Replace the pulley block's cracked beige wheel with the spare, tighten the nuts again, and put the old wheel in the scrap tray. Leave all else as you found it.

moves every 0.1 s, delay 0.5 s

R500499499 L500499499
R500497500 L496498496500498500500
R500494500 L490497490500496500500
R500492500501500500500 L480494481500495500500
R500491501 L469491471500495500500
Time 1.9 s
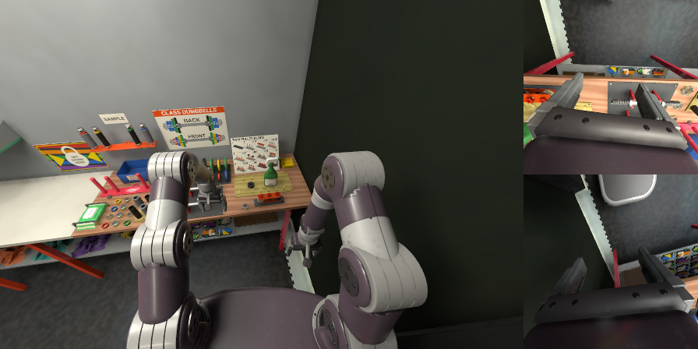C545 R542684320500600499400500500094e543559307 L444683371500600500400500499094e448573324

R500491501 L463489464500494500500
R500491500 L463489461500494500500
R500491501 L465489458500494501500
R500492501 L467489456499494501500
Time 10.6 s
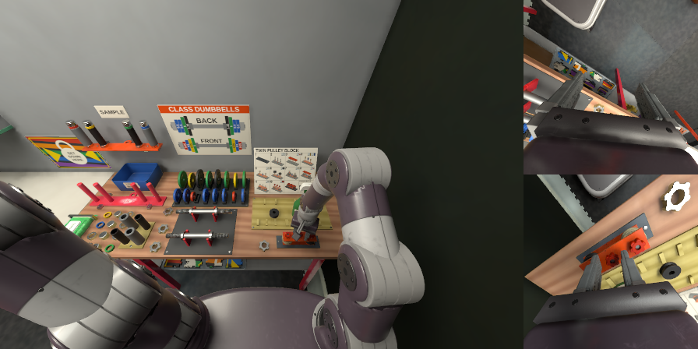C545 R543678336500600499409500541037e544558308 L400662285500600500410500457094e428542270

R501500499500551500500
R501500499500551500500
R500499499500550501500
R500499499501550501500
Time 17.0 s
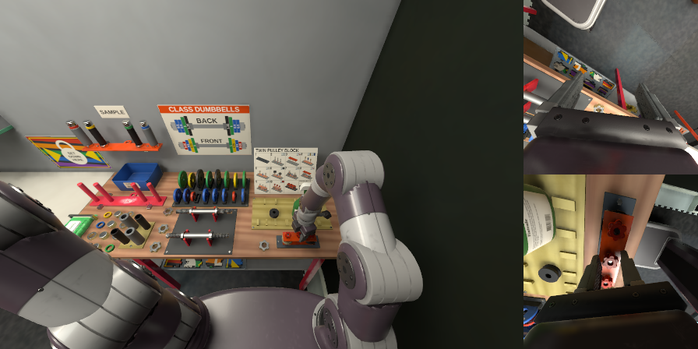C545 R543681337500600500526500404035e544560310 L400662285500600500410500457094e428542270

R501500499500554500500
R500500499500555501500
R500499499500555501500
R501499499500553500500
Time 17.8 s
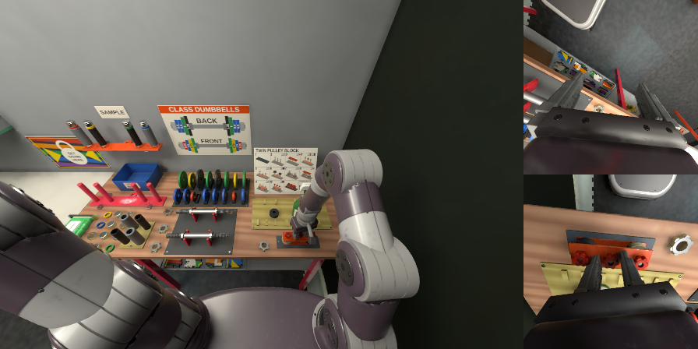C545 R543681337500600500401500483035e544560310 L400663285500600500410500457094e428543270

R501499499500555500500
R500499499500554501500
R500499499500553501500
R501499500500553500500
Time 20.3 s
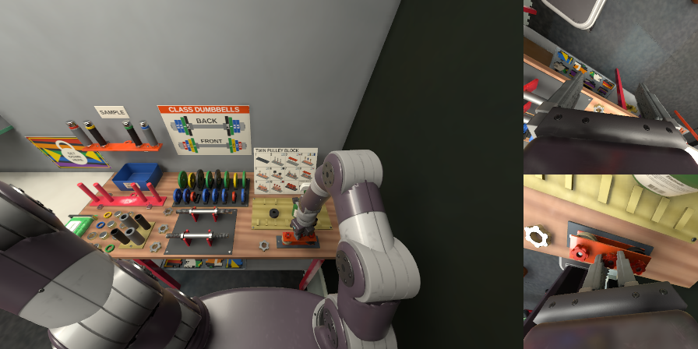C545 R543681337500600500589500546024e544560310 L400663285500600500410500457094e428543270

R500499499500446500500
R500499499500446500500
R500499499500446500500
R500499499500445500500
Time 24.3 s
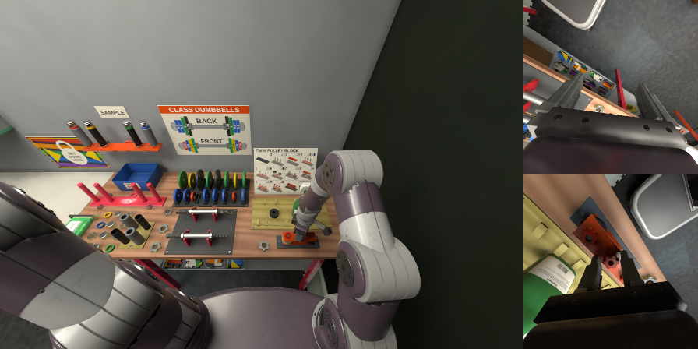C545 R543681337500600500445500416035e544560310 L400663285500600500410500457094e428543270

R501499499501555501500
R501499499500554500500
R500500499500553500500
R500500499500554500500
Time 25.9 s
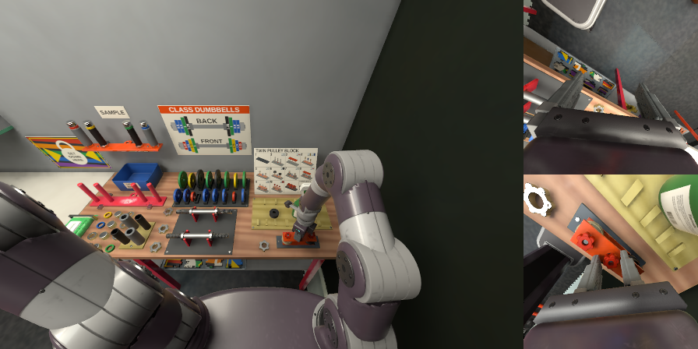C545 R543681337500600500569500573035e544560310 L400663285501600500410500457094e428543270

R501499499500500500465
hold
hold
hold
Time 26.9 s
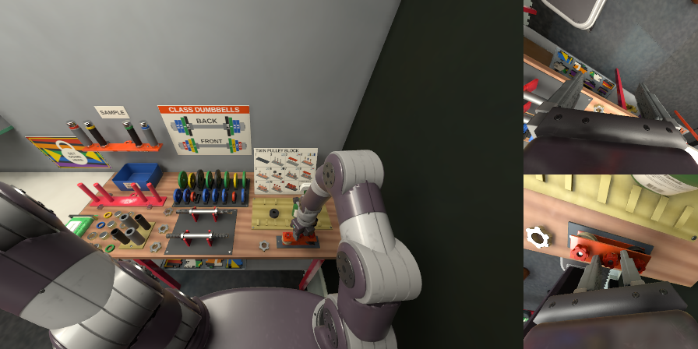C545 R543681337500600500589500545026e544560310 L400663285500600500410500457094e428543270

R500499500500451500500
R500499499500446500500
R501499499500446500500
R501499499500445500500
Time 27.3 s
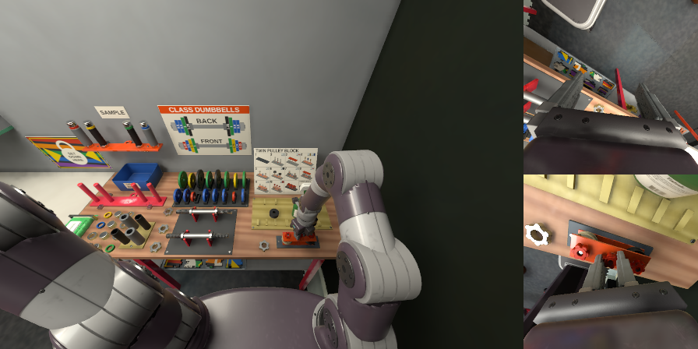C545 R543681337500600500586500552024e544560310 L400663285500600500410500457094e428543270

R500499499500446500500
R500499499500445500500
R500499499500445500500
R500499500500445500500
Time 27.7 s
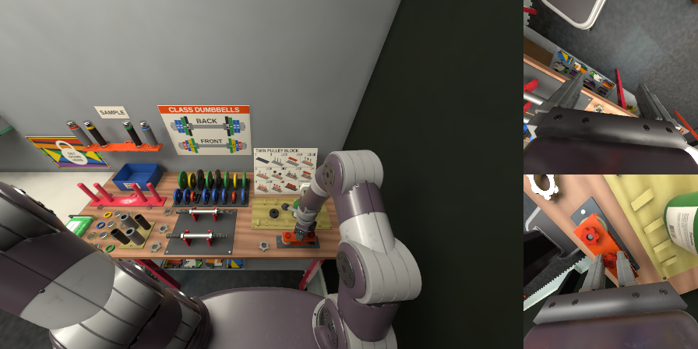C545 R543681337500600500533500594024e544560310 L400663285500600500410500457094e428543270

R500499500500445500500
R501499499500446500500
R501499499500445500500
R500499499500446500500
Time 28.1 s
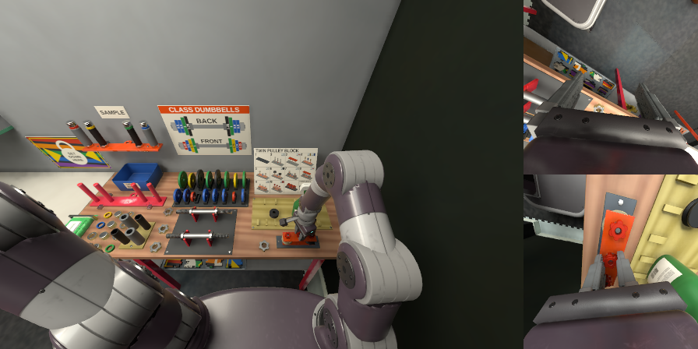C545 R543681337500600500452500588024e544560310 L400663285500600500410500457094e428543270

R500499499501446500500
R501499499501445500500
R501499500500445500500
R500499500500445499500
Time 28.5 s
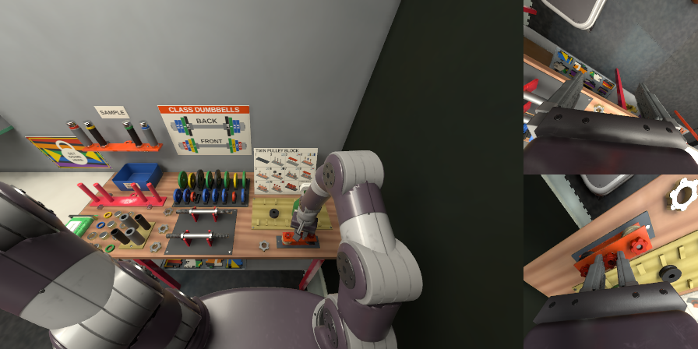C545 R543681337500600500403500523024e544560310 L400663285500600500410500457094e428543270

R500499499500445500500
R501499499501446500500
R501499499501446500500
R501499500500446500500
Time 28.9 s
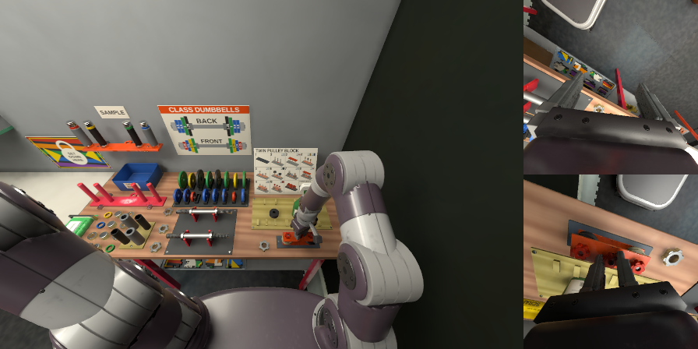C545 R543681337500600500418500443024e544560309 L400663285500600500410500457094e428543270

R501499500500445500500e500499504 Le501500500
R501499499500446500500
R500499499501449500500
R500499499501469500500
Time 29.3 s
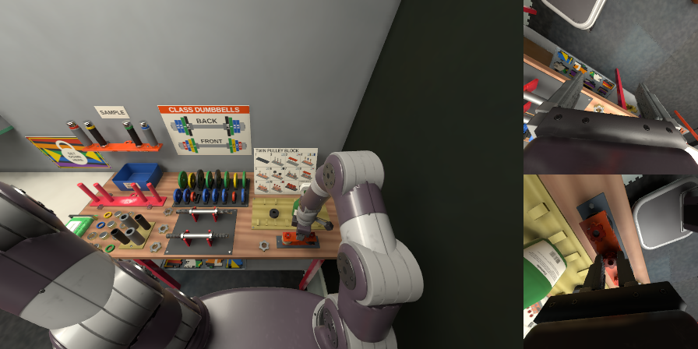C545 R543681337500600500488500401024e544560309 L400663285500600500410500457094e428543270

R501499500500490500500
hold
hold
R500500499500511500511
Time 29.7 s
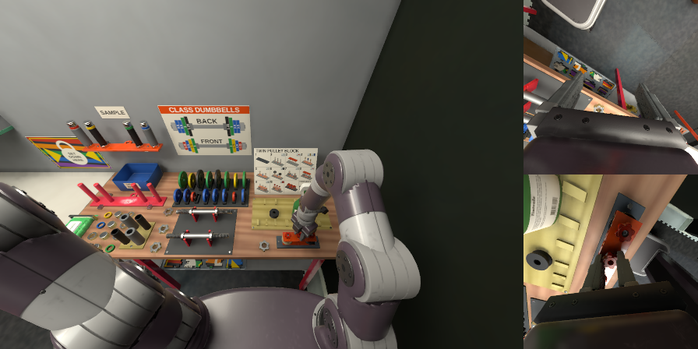C545 R543681337500600499565500424024e544560310 L400663285501600500410500457094e429543270

R500500499500524500500
R501499499500538500500
R501499500500549500500
R500500500500553500500
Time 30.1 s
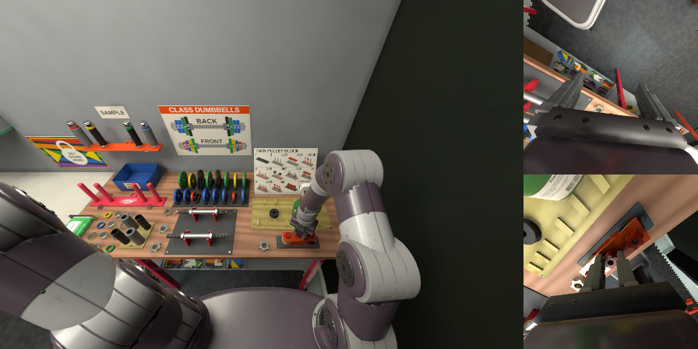C545 R543681337500600500584500445024e544560310 L400663285501600500410500457094e429543270

R500500499500554500500
R501499499500554500500
R501499499500554500500
R500499499500554500500
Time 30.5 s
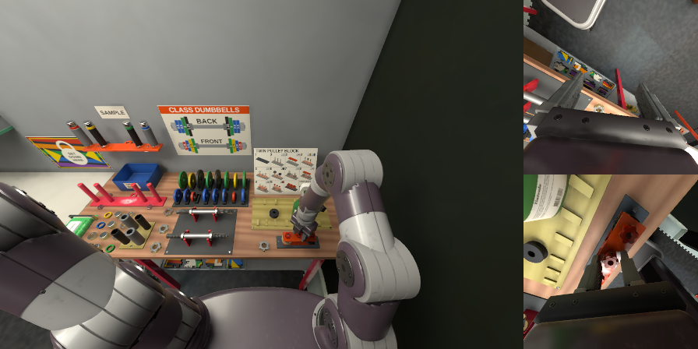C545 R543681337500600500560500420035e544560310 L400663285500600500410500457094e429543270

R500500499500554500500
R501500499500554500500
R501499500500554501500
R500499500501554501500
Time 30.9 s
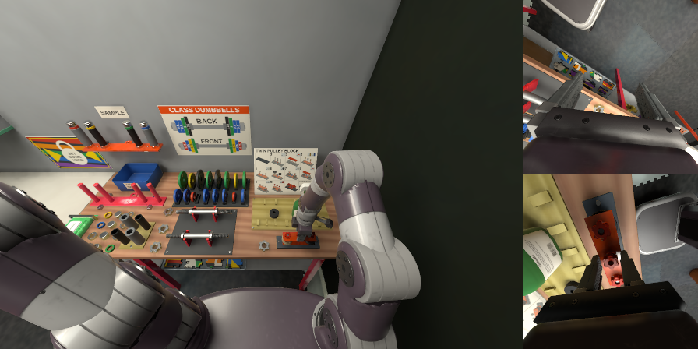C545 R543681337500600500482500402035e544560310 L400663285500600500410500457094e429543270

R500500499500554500500
R501500499500554500500
R501499499500554500500
R500499499500555501500
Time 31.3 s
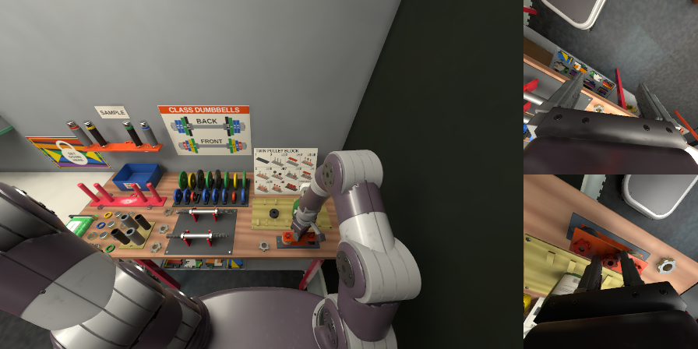C545 R543681337500600499415500447035e544560310 L400663285500600500410500457094e429543270

R500499499500554501500
R501500499500553500500
R501500500500554500500
R500499500500555500500
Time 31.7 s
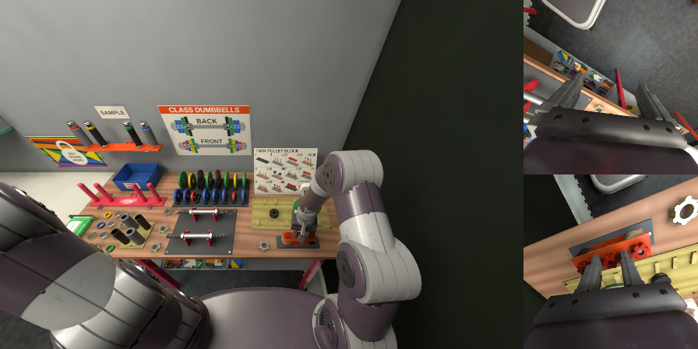C545 R543681338500600500403500526035e544560310 L400663285500600500410500457094e429543270

R500499499500553500500
R500499499500554500500
R501499500500554501500
R501500500501554500500
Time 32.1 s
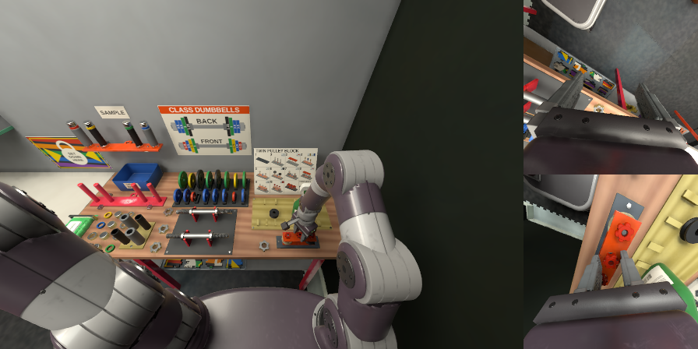C545 R543681337500600500454500589035e544560310 L400663285500600500410500457094e429543270

R501500499500550500500
R500499499500535500500
R500499500500517500500
R500499500500506500500
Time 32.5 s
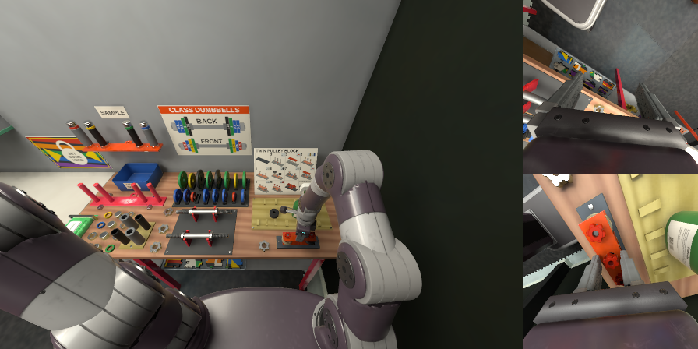C545 R543681337500600499535500594035e544560310 L400663285500600500410500457094e429543270

hold
R501500499
hold
hold
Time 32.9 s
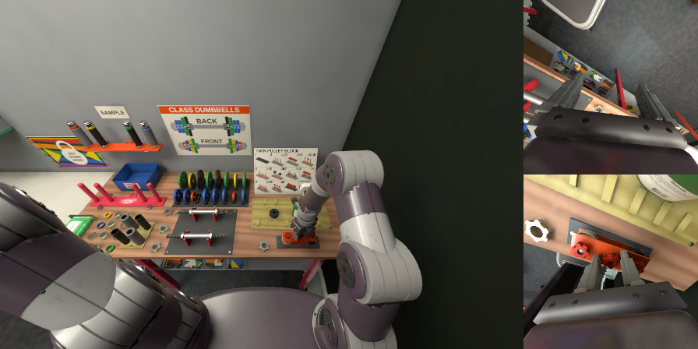C545 R543681337500600500588500548035e544560310 L400663285500600500410500457094e429543270

hold
R500499499501500500465
hold
hold
hold
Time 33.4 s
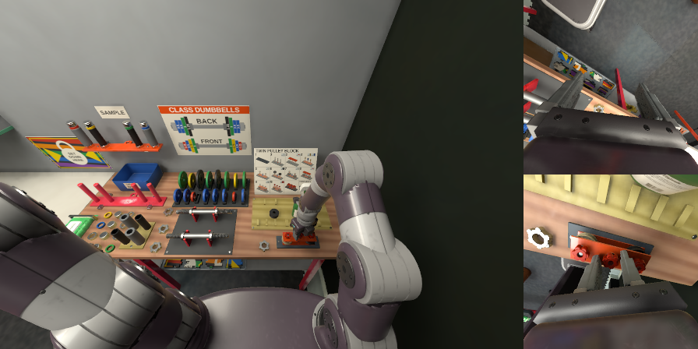C545 R543681337500600499590500544035e544561310 L400663285500600500410500457094e429543270

R501499500500488500500
R501499500500467500500
R501499500500452500500
R501499499500448500500
R501499499500448500500
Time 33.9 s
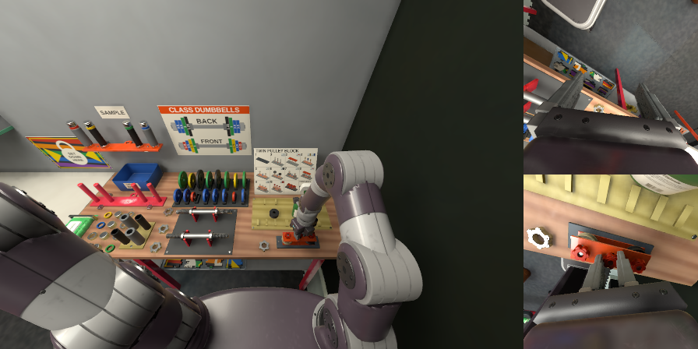C545 R543681337500600500590500544024e544560310 L400663285500600500410500457094e429543270

R501499500501448499500
R500499500501447499500
R500499500500447500500
R501499500500447500500
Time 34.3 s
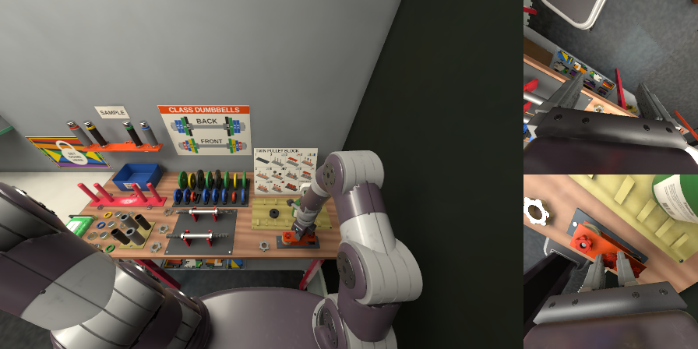C545 R543681337500600500563500578024e545560310 L400663285501600500410500457094e429543270

R501499500501448500500
R500499500501448500500
R500499500500448500500
R500499500500448500500
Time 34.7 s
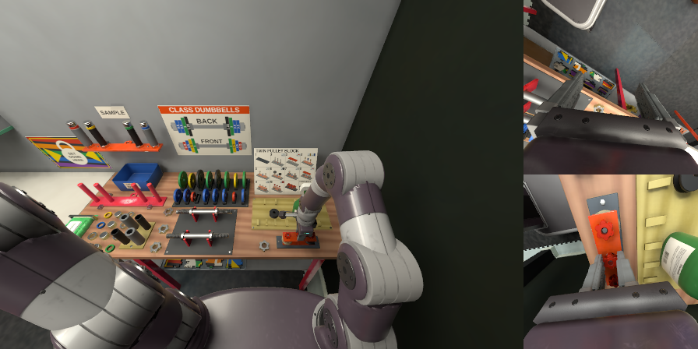C545 R543681337500600500488500599024e544560310 L400663285500600500410500457094e429543270

R500498499501448500500
R500498499501448500500
R500498500500448500500
R500498500500447500500
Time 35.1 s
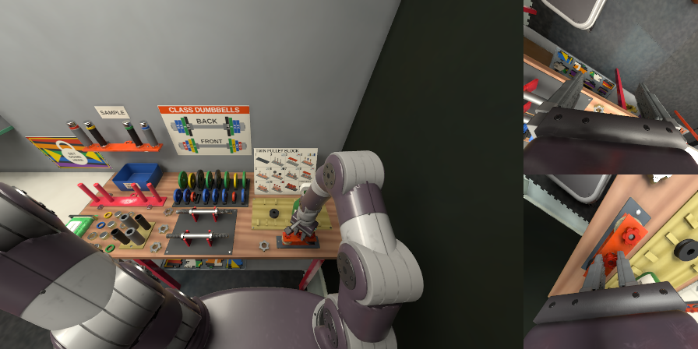C545 R543681337500600500420500560024e544560310 L400663285500600500410500457094e429543270

R500498499501448501500
R501498499501447501500
R500498499500447500500
R500498499500448499500
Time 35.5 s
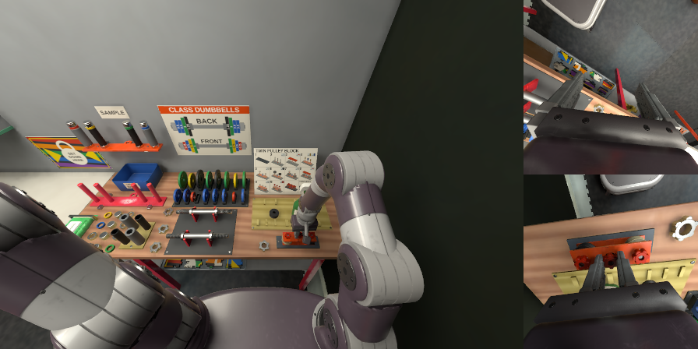C545 R543681337500600500401500484024e544560309 L400663285500600500410500457094e429543270

R500498499500448500500
R501498499500448500500
R501498499500448500500
R501498499500447500500
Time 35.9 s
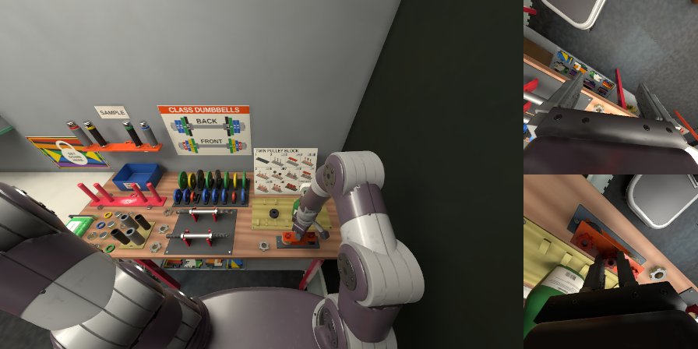C545 R543681337500600500443500418024e544560309 L400663285500600500410500457094e429543270

R501498499500448500500
R500497499501460500500
R500495499501480500500
R501494500500495500500
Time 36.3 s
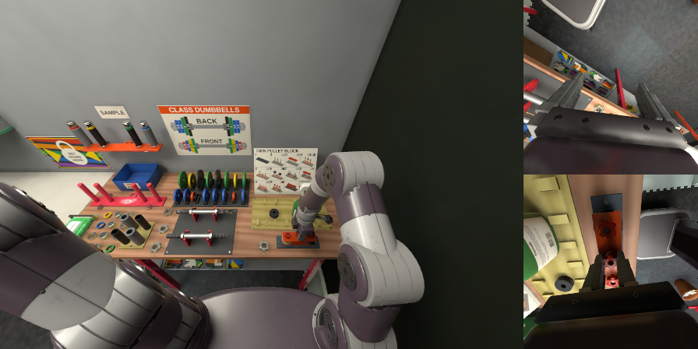C545 R543681337500600500520500402024e544560309 L400663285500600500410500457094e429543270

hold
R500495499
hold
hold
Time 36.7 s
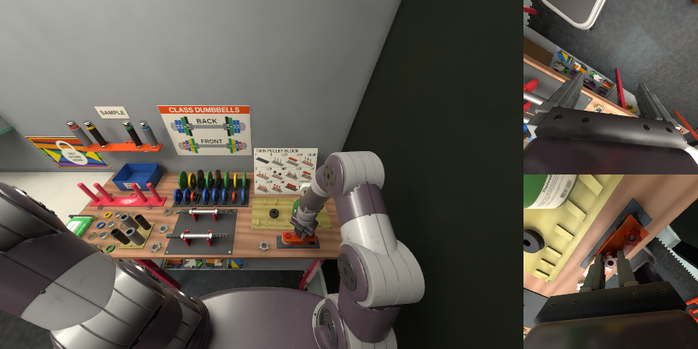C545 R543681337500600500580500440024e544560309 L400663285500600500410500457094e429543270

R500499499
R500500499500502500511
R500499499500511500500
R501499499500523500500
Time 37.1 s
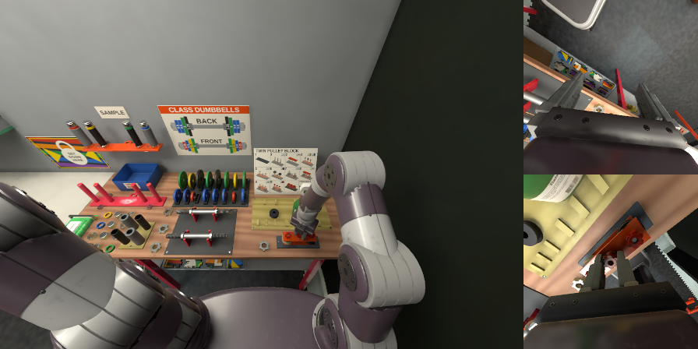C545 R543680337500600500583500444024e544560308 L400663285500600500410500457094e429543270

R501499499500537500500
R500499499500548501500
R500499499500553500500
R501499499500554500500
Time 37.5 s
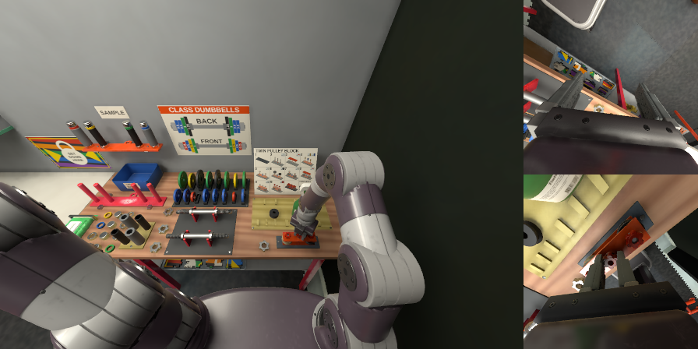C545 R543681337500600500582500443024e544560309 L400663285500600500410500457094e429543270

R501499499500554500500
R501499499500554500500
R500500499500554500500
R500500499500554501500
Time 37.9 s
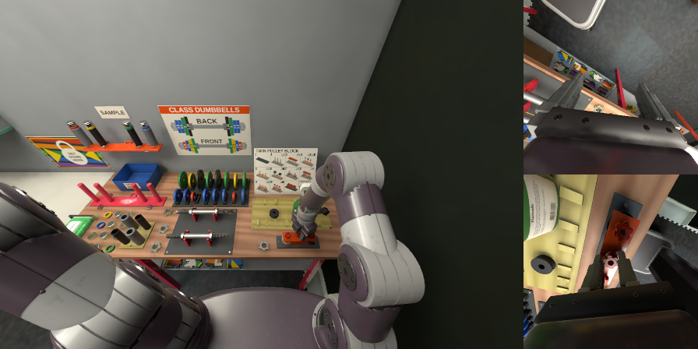C545 R543681338500600500542500409035e545560309 L400663285501600500410500457094e429543270

R501499499500555501500
R501499500500555500500
R500499500500554500500
R500499499500554501500
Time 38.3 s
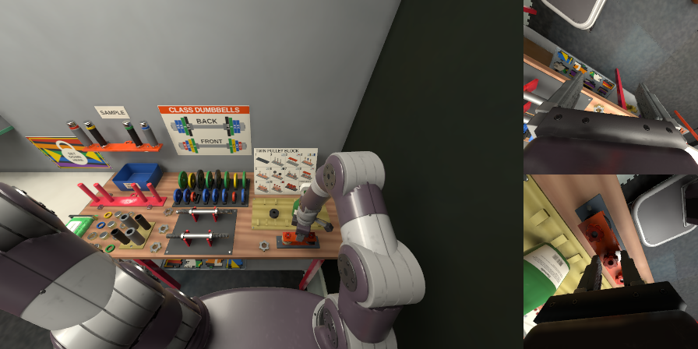C545 R543680337500600500461500408035e544560309 L400663285501600500410500457094e429543270

R501500499500554501500
R501500499500554500500
R500499499500553500500
R500499500500554500500
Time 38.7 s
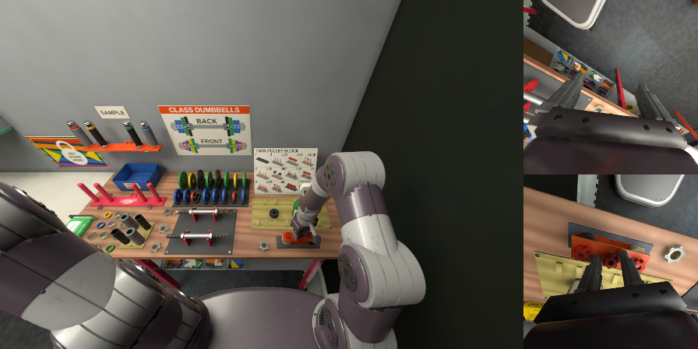C545 R543680337500600500406500467035e544560309 L400663285500600500410500457094e429543270

R501499500500554501500
R501499499500554501500
R500500499500554500500
R500500499500553500500
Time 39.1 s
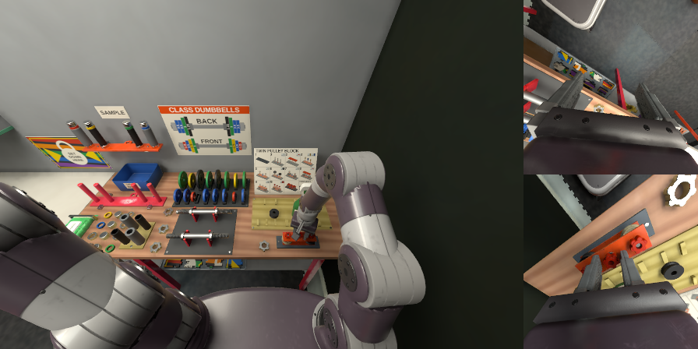C545 R543681337500600500412500547035e544560309 L400663285500600500410500457094e429543270

R500499499500553500500
R501499500500554500500
R501499500500554500500
R500499499500550500500
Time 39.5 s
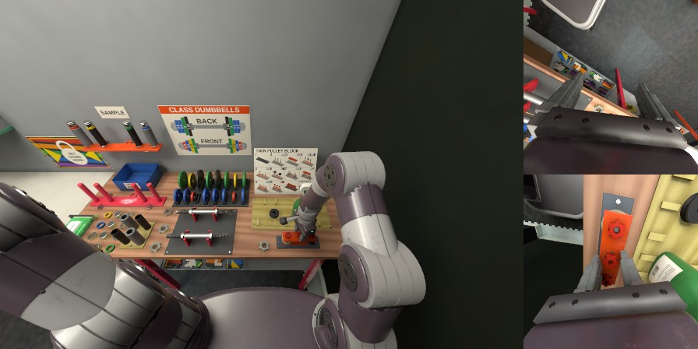C545 R543680337500600500476500597035e545560309 L400663285500600500410500457094e429543270

R500499499501535500500
R501500499501518500500
R501500499500507500500
hold
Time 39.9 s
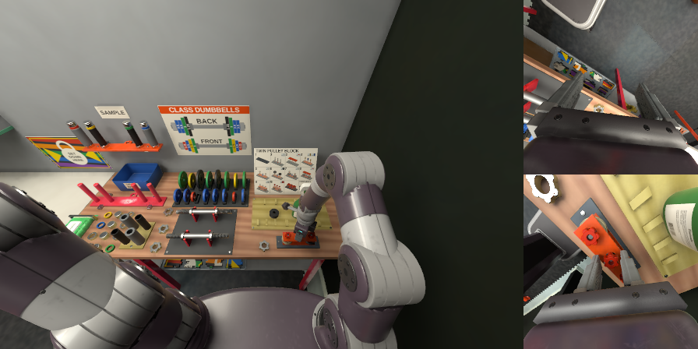C545 R543680337500600500555500583035e544560309 L400663285501600500410500457094e429543270

R500499500
hold
R501499499500497500500
R501500499500486500500
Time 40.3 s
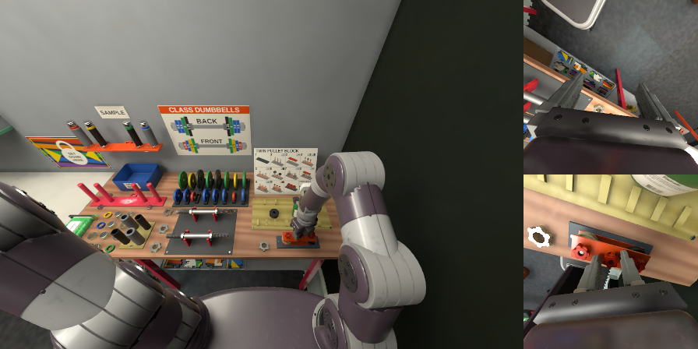C545 R543680337500600500590500543035e544560309 L400663285501600500410500457094e429543270

R500500500500474500500
R500499500500469500500
R501499499500470500500
R501500499500479500500
